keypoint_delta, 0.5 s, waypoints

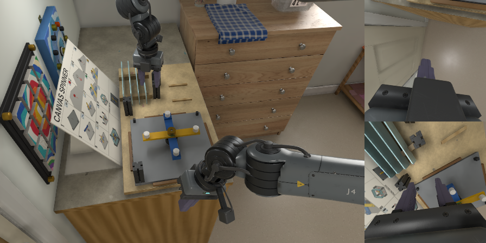R -95 596 726, 0 100 0, 99 0 -16, 45. L 28 607 266, -37 93 -7, 91 37 18, 0. Base. Camera 1572, 3 74 67, 100 -4 0

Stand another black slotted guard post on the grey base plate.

R507523656503499511498499489 L500500500 B500500500
